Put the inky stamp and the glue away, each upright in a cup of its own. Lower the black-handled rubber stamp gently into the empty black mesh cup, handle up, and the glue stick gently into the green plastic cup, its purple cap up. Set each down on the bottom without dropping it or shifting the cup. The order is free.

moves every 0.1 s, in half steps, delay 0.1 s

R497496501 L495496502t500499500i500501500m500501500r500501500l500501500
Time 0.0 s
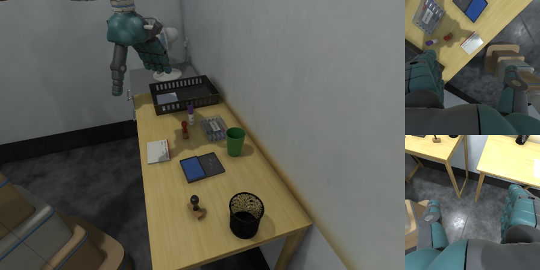C539 R406599209564566539554498416156t500404681i543593684m514593684r486593684l457593684e297556234 L448566413500600500452500413157t500597680i543407683m514407683r486407683l457407683e395508477

L503490511500490500500t500494500i500506500m500506500r500506500l500506500
L516484526500476500500t500488500i500512500m500512500r500512500l500512500
L524480540502462501500t500488500i500512500m500512500r500512500l500512500
L527480543501452503500t500490500i500511500m500511500r500511500l500511500
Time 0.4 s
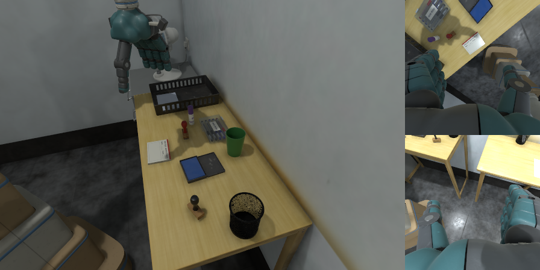C539 R406599209564566539554498416156t500404681i543593684m514593684r486593684l457593684e297556234 L451564417499600500462500407148t500589681i543415684m514415684r486415684l457415684e395505477

L529480544501446503500t500490499i500511500m500511500r500511500l500511500
L527484543502446501500t500490500i500511500m500511500r500511500l500511500
L524486540502446501500t500490500i500511500m500511500r500511500l500511500
L523486539504446502500t500490500i500511500m500511500r500511500l500511500
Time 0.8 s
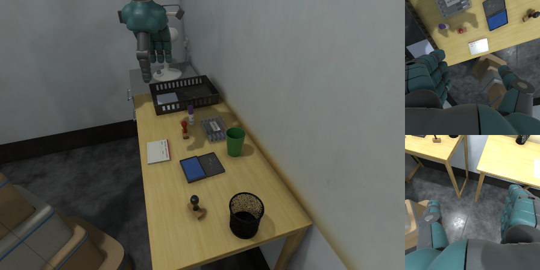C539 R406599210564566539554498416156t500404681i543593684m514593684r486593684l457593684e297556234 L458561426497600500501500400123t500577681i543429684m514429684r486429684l457429684e395501478

L524488537504446502500t500490500i500511500m500511500r500511500l500511500
L522490536504446502500t500490500i500511500m500511500r500511500l500511500
L522490536504446500500t500490500i500511500m500511500r500511500l500511500
L522490536506446501500t500490500i500511500m500511500r500511500l500511500
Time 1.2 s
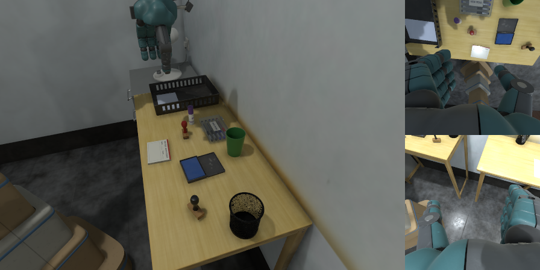C539 R406599210564566539554498416156t500404681i543593684m514593684r486593684l457593684e297556234 L464560434494600500542503409100t500567681i543442684m514442684r486442684l457442684e396502476

L522490536505448503500t500490500i500511500m500511500r500511500l500511500
L522492536504448502500t500490500i500512500m500512500r500512500l500512500
L524492537506446501500t500490500i500512500m500512500r500512500l500512500
L526492541506446501500t500489500i500512500m500512500r500512500l500512500
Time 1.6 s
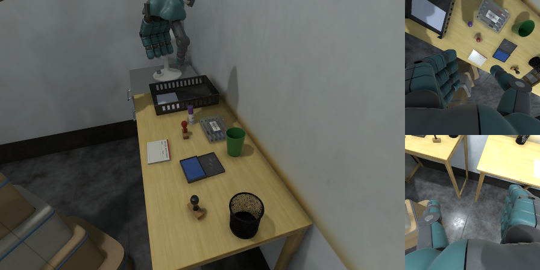C539 R406599210564566539554498416156t500404681i543593684m514593684r486593684l457593684e297556234 L470559442492600501574507433076t500557681i543455684m514455684r486455684l457455684e399505474

L529490544506446501500t500489499i500513499m500513499r500513499l500513499
L531492548506446501500t500489499i500506499m500506499r500506499l500506499
L531492545507456499500t500488500i500505500m500505500r500505500l500505500
L526494541505474498500t500488500
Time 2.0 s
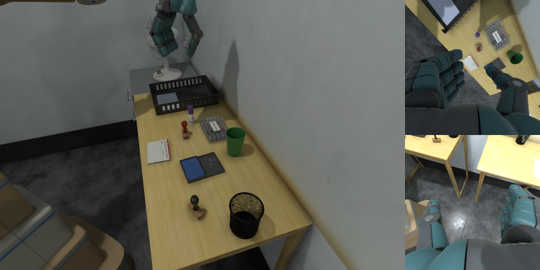C539 R406599210564566539554498416156t500404681i543593684m514593684r486593684l457593684e297556234 L478558451490599501594510468053t500546680i543467683m514467683r486467683l457467683e404508469

L515494528503488499500t500497500i500500501m500500501r500500501l500500501
L502496513t500494498i500504499m500504499r500504499l500504499
Lt500497500i500501500m500501500r500501500l500501500
Lt500495500
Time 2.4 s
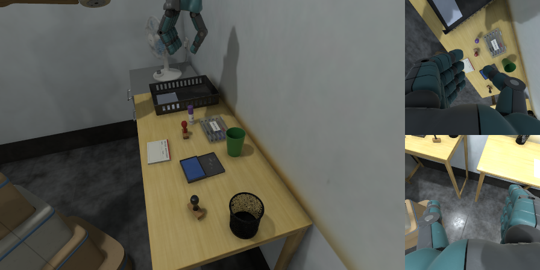C539 R406599210564566539554498416156t500404681i543593684m514593684r486593684l457593684e296556234 L481557456489599501597511477045t500539680i543469684m514469684r486469684l457469684e408509466

hold
Lt500495499i500502499m500502499r500502499l500502499
Lt500489498i500505499m500505499r500505499l500505499
L492492498t500499500i500499500m500499500r500499500l500499500
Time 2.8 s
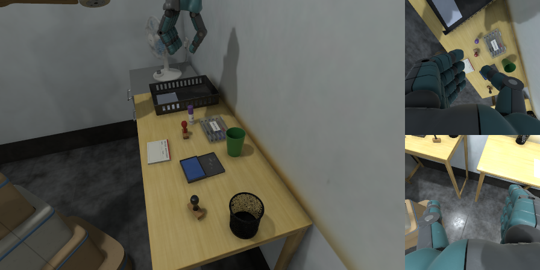C539 R406599210564566539554498416156t500404681i543593684m514593684r486593684l457593684e296556234 L481557456490599502597511477038t500534680i543471683m514471683r486471683l457471683e407509466

Li500498500m500498500r500498500l500498500
Lt500503501
hold
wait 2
R496504498e511506501 L494502499e507514490
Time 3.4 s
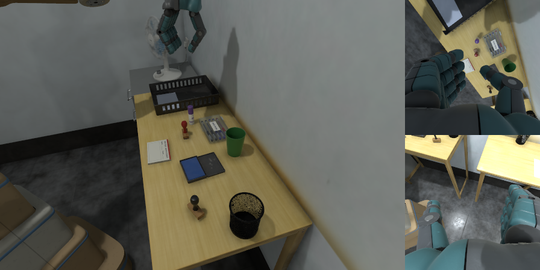C539 R406599210564566539554498416156t500404681i543593684m514593684r486593684l457593684e297556234 L481557456490599502597511477038t500533680i543470683m514470683r486470683l457470683e407509466

R496514498e511516501 L494512499e507524490
R496524500e511526501 L494522499e507534490
R497532501e511534501 L496532500e509542491
R497542501e512540502 L496540500e507550490
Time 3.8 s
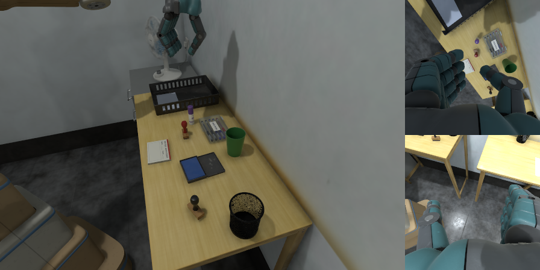C539 R406603209564566539554498416156t500404681i543593684m514593684r486593684l457593684e297559234 L481560456490599502597510477038t500533680i543470683m514470683r486470683l457470683e407512467

R498552499e514544503 L496550500e507554490
R496550498e512544502 L496548500e507554490
R496542500e511542501 L496540500e507550490
R496536500e509540500 L494534499e509546491
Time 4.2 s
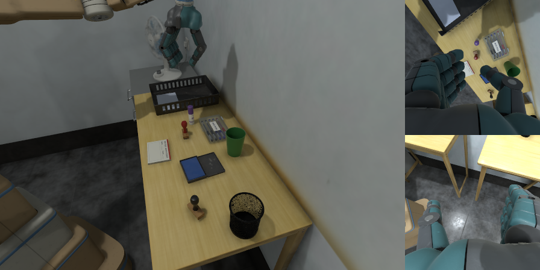C539 R406614209564566539554498416156t500404681i543593684m514593684r486593684l457593684e297569234 L481571456489599502597511477038t500533680i543470683m514470683r486470683l457470683e407522467

R496538500e511540501 L494536499e509548491
R497538501e512540499 L496536500e509548491
R498538499e512540499 L496536498e509548491
R498536499e510540498 L496536498e509548491
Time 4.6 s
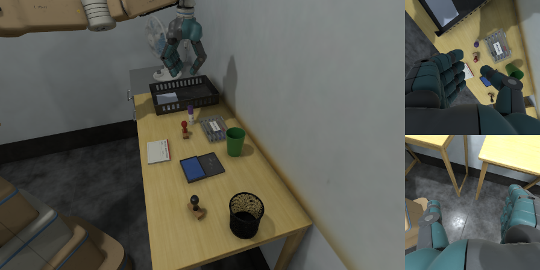C539 R405621210564566539554498416156t500404681i543593684m514593684r486593684l457593684e297578234 L481579456490599502597511477038t500533680i543470683m514470683r486470683l457470683e407530467

R498538499e510540498 L496538500e509548491
R497538501e509540500 L496536500e509546491
R496534500e509538500 L494532499e508544493
R496534500e508538497 L494534499e508544493
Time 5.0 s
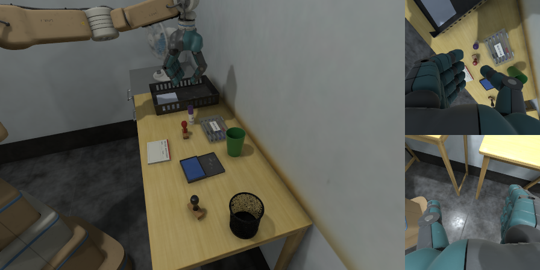C539 R406631210564566539554498416156t500404681i543593684m514593684r486593684l457593684e297587234 L481589456490599502597511477038t500533680i543470683m514470683r486470683l457470683e407539467

R496538498e510540498 L496538500e508548493
R498540499e510542498 L496538500e509548491
R498538499e510542498 L496536500e508546493
R497538501e508542497 L496536500e508546493
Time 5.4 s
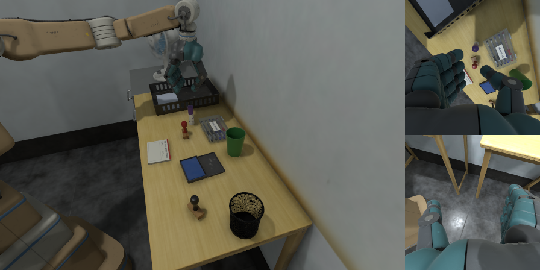C539 R405640209564566539554498416156t500404681i543593684m514593684r486593684l457593684e296596234 L481597456490599502597511477038t500533680i543470683m514470683r486470683l457470683e407547467

R496538500e508542497 L496536500e508546493
R496540500e508542497 L494538499e507548495
R498536499e508542497 L494536499e507544495
R498528499e507540495 L496526500e508540493
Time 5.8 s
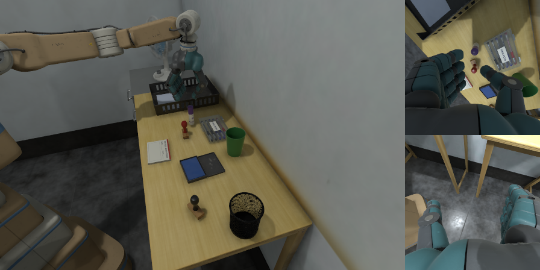C539 R405649210564566539554498416156t500404681i543593684m514593684r486593684l457593684e296605233 L481606456490599502597511477038t500533680i543470683m514470683r486470683l457470683e407555468

R498516499e507530495 L496516498e510532494
R498506499
L496498500
R497498501
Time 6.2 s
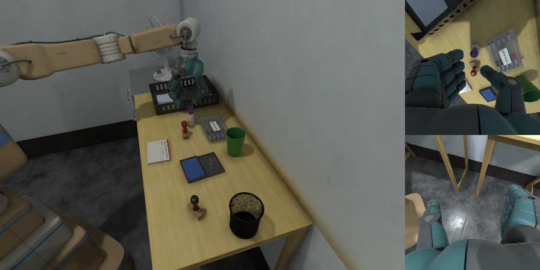C539 R405653209564566539554498416156t500404681i543593684m514593684r486593684l457593684e295611232 L481611456490599502597511477038t500533680i543470683m514470683r486470683l457470683e407560468

hold
hold
L500512513
L502530526501500498500
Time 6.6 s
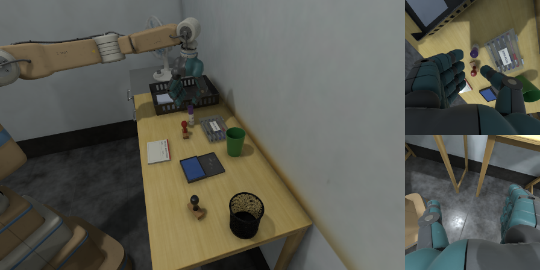C539 R405653210564566539554497416156t500404681i543593684m514593684r486593684l457593684e295611232 L481611456490599502597511477038t500533680i543470683m514470683r486470683l457470683e407560468

L503548529
L501554523
L499550515
L497538505503500499500
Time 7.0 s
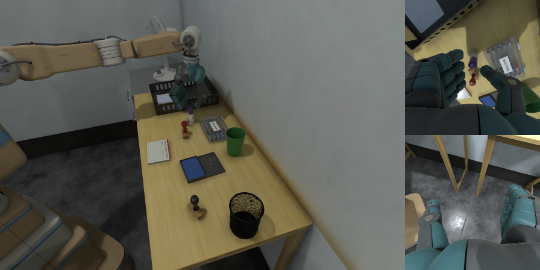C539 R405653210564566539554497416156t500404681i543593684m514593684r486593684l457593684e295611232 L482621461490599502597510477038t500533680i543470683m514470683r486470683l457470683e406564468

L497518501
hold
L496496500
L496496500
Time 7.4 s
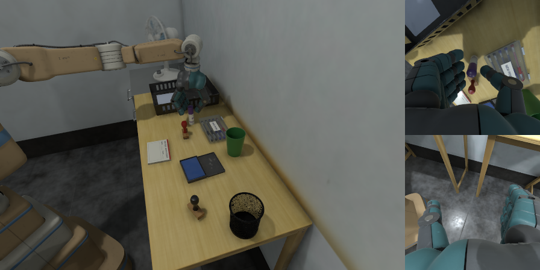C539 R405654210564566539554498416156t500404681i543593684m514593684r486593684l457593684e295611232 L482627462490599503597511477038t500533680i543470683m514470683r486470683l457470683e406567467

Lt500498500i500502500m500502500r500502500l500502500
L497492501t500492500i500508500m500508500r500508500l500508500
L497488501t500488500i500511500m500511500r500511500l500511500
Lt500488500i500511500m500511500r500511500l500511500
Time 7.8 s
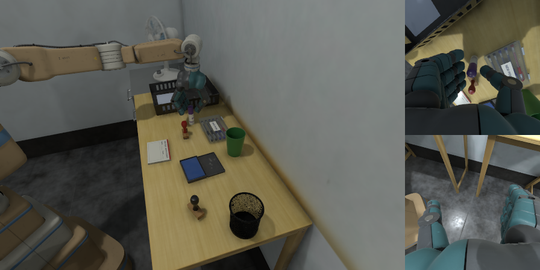C539 R405654210564566539554497416156t500404681i543593684m514593684r486593684l457593684e295611232 L482626462490599503597510477034t500531680i543472683m514472683r486472683l457472683e406567467

Lt500498499i500500501m500500501r500500501l500500501
Lt500495499i500501500m500501500r500501500l500501500
Lt500496498
Lt500495499i500503499m500503499r500503499l500503499
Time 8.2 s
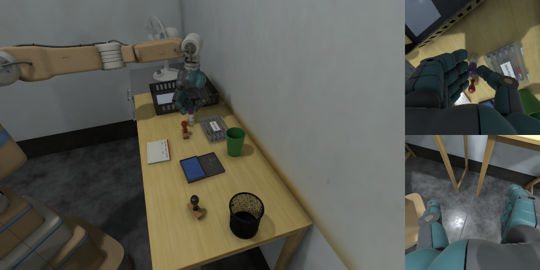C539 R405654210564566539554498416156t500404681i543593684m514593684r486593684l457593684e295611232 L483625463490599503597510477019t500524680i543479684m514479684r486479684l457479684e406567467

hold
hold
L494476499
L494454499
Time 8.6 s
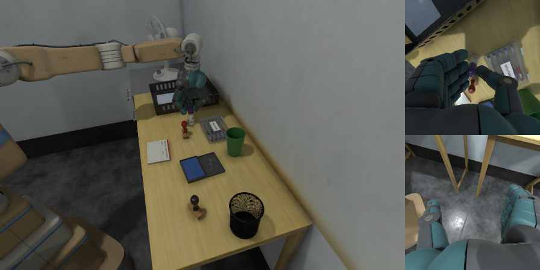C539 R405654210564566539554498416156t500404681i543593684m514593684r486593684l457593684e295611232 L483626463490599503597510477017t500522680i543480683m514480683r486480683l457480683e406567467

L495424497500498496500t500496499
L500406491499496493500
L517404468501494485500
L538418441502492479500
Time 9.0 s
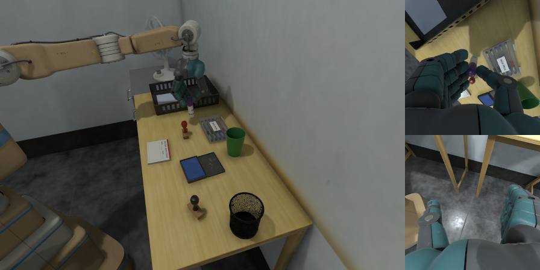C539 R405654210564566539554498416156t500404681i543593684m514593684r486593684l457593684e295611232 L483612462493600503597508478016t500522680i543480683m514480683r486480683l457480683e406559469

L556446419501488476500
L569468405499486477500
L574484401499486481500
L576484402497484485500
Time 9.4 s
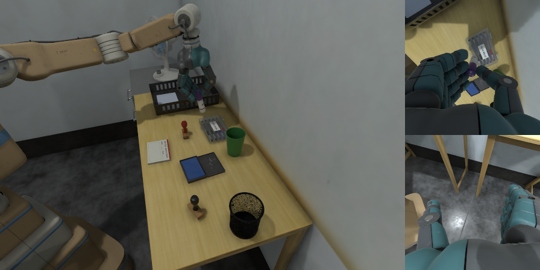C539 R405654209564566539554497416156t500404681i543593684m514593684r486593684l457593684e296611232 L493600449507600504599494485016t500522680i543480683m514480683r486480683l457480683e413560463

L577482400496484491500
L573482403495486497500
L569484405495490502500
L561486417496492503500
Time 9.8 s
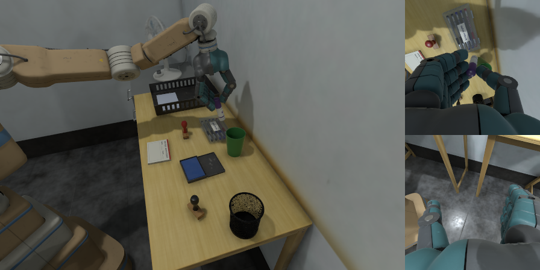C539 R406654210564566539554497416156t500404681i543593684m514593684r486593684l457593684e295611232 L512596425515599502599485498016t500522680i543480683m514480683r486480683l457480683e428564439

R497496501 L547488436499494502500
L529490457500496500500
L511494479
L500498496
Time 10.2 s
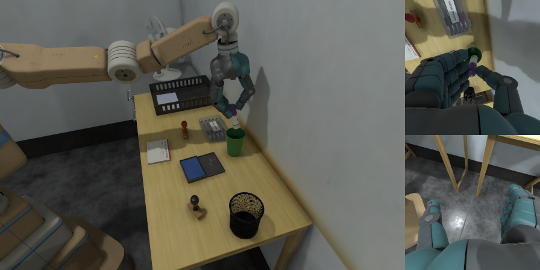C539 R406654209564566539554497416156t500404681i543593684m514593684r486593684l457593684e295611232 L523594411511599501599489503016t500522680i543480683m514480683r486480683l457480683e437554417

hold
hold
hold
hold
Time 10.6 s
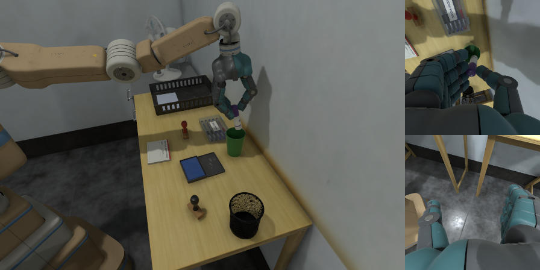C539 R405654209564566539554498416156t500404681i543593684m514593684r486593684l457593684e295611232 L525594409512599501599488503016t500522680i543480683m514480683r486480683l457480683e437553415

hold
L492498503
hold
hold
hold
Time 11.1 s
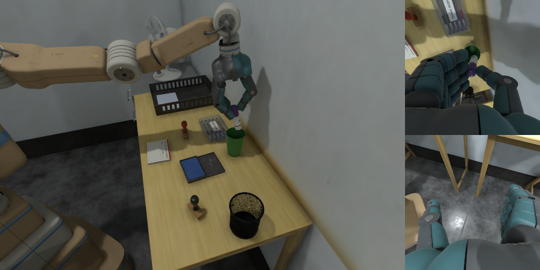C539 R406654210564566539554498416156t500404681i543593684m514593684r486593684l457593684e295611232 L524594409512599501599488503016t500522680i543480683m514480683r486480683l457480683e437554416

L484506501
L474518502
L475534505
L482544504
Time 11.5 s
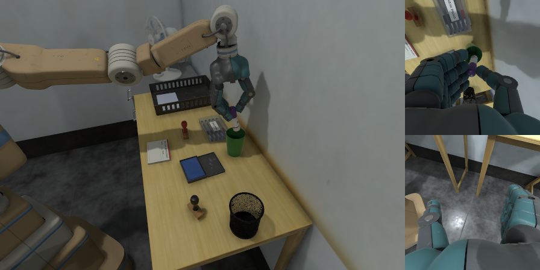C539 R406654209564566539554498416156t500404681i543593684m514593684r486593684l457593684e295611232 L522596409512599501599488503016t500522680i543480683m514480683r486480683l457480683e436558419

L490550502
L494548499
L495538497
L496528500
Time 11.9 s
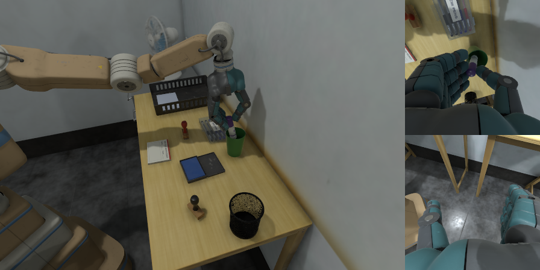C539 R406654210564566539554498416156t500404681i543593684m514593684r486593684l457593684e295611232 L520607410512599501599488503016t500522680i543480683m514480683r486480683l457480683e434566423

L496512500
hold
hold
hold
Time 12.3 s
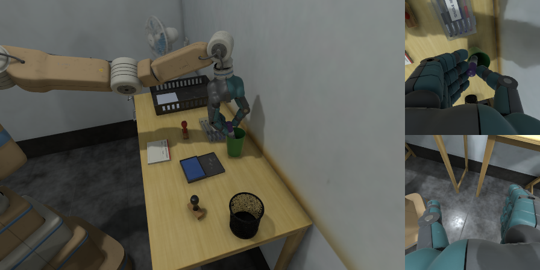C539 R406654210564566539554498416156t500404681i543593684m514593684r486593684l457593684e295611232 L520612410512599501599488503016t500522680i543480683m514480683r486480683l457480683e433569423

L496502500t500497499
L497508501t500498500r500501500
L497512501i500501500m500501500l500501500
L498510499t500499500
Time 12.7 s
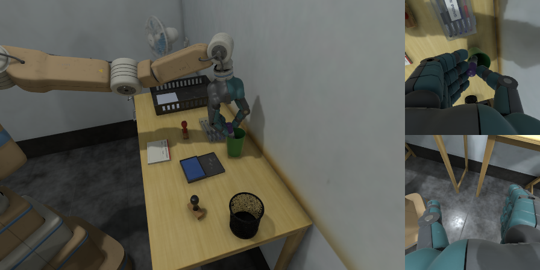C539 R406654210564566539554498416156t500404681i543593684m514593684r486593684l457593684e295611232 L521613410512599501599488503017t500522680i543480683m514480683r486480683l457480683e433569423

L496510498
L496510498
L496510500
L496510500
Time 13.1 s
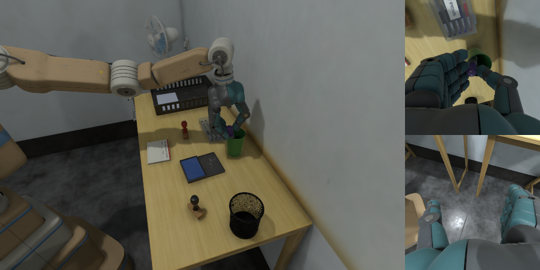C539 R406654210564566539554498416156t500404681i543593684m514593684r486593684l457593684e295611232 L521616410512599501599488503017t500522680i543480684m514480684r486480684l457480684e433571422

L496510500
L493510501
L493510501
L496512500
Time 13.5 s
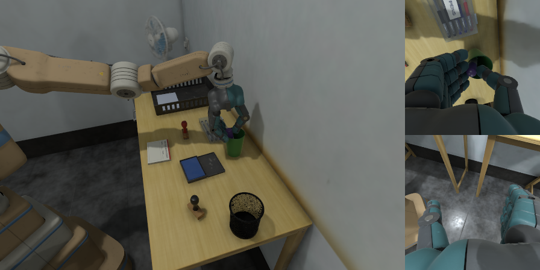C539 R406654209564566539554498416156t500404681i543593684m514593684r486593684l457593684e295611232 L520619410512599501599488503017t500522680i543480684m514480684r486480684l457480684e432572423

L497518501r500501500
L497522501r500499500
L497524501
L497518501i500501500m500501500l500501500
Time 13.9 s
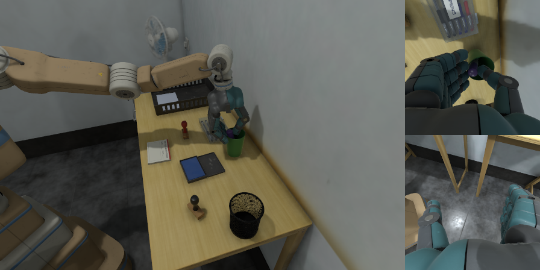C539 R405654209564566539554498416156t500404681i543593684m514593684r486593684l457593684e295611232 L520622410512599501599488503021t500525681i543479684m514479684r486479684l457479684e432573422

L497506501m500501500
hold
hold
hold
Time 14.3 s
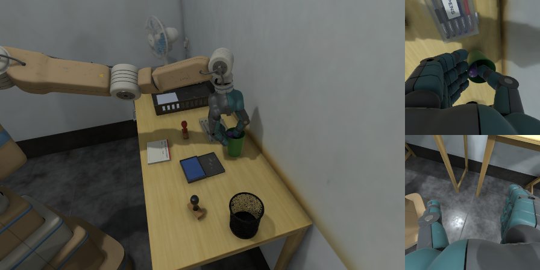C539 R406654210564566539554498416156t500404681i543593684m514593684r486593684l457593684e295611232 L521624410512599501599488503021t500525681i543479684m514479684r486479684l457479684e432574422

hold
Lt500497499i500501500m500501500l500501500
L497496501t500499500i500501500m500501500l500501500
L497494501t500501500i500499500m500499500r500499500l500499500
L498492499
L498488499t500501500i500499500m500499500r500499500l500499500
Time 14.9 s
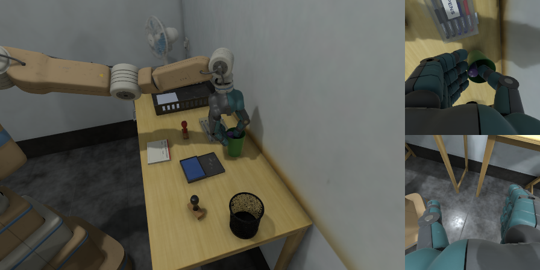C539 R406654209564566539554498416156t500404681i543593684m514593684r486593684l457593684e295611232 L521624410512599501599488503023t500527681i543478684m514478684r486478684l457478684e432574422

L498484499t500499500
L497478501t500504500i500496500m500496500r500495500l500496500
L496476500t500508499i500493500m500493500r500491500l500493500
L496472500r500491499
